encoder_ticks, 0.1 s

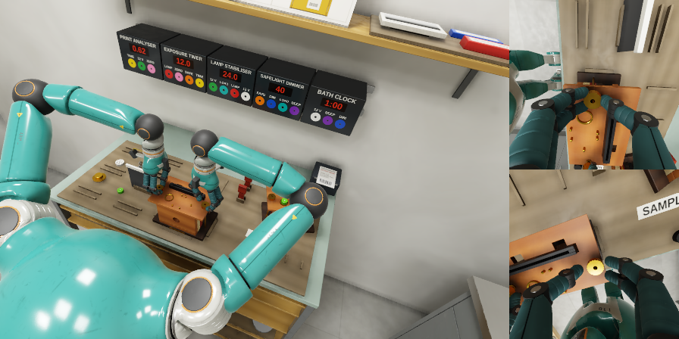R joints 126 60 -65 119 113 -98 -164, 385 -85 163, 1 0 -100, -27 -96 0, 30, tips 0 -24 145, 12 23 147, -12 23 146. L joints 146 63 -92 119 -60 81 82, 387 82 153, -1 0 -100, 100 0 -1, 15, tips 0 16 145, 12 -16 146, -12 -15 146. Torso joints 379. Base. Camera -101 -327 823, 72 15 -68, 32 -94 13
3485,2733,1308,3407,3337,934,184,30,0,-24,145,12,23,147,-12,23,146,3709,2765,1001,3407,1369,2972,2985,15,0,16,145,12,-16,146,-12,-15,146,379,0,0,2048

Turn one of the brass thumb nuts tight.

3474,2733,1304,3415,3326,941,185,30,0,-24,145,12,23,147,-12,23,146,3709,2764,1001,3407,1369,2972,2985,0,0,7,141,12,-7,143,-12,-6,142,379,0,0,2048
